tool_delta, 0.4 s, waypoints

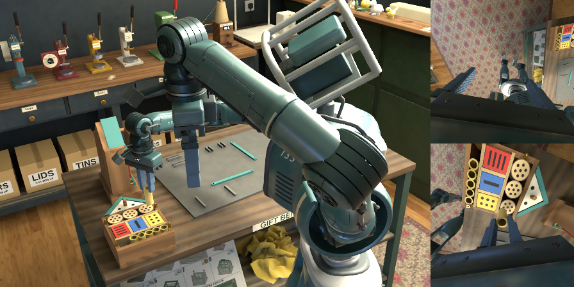R -247 771 1174, 0 100 -1, -84 0 54, 22. L -59 399 680, 0 100 0, -8 0 100, 110. Base. Camera 935, -2 48 88, 100 5 0

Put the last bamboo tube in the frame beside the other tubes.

R655470504499500499478 L500500500500500500500
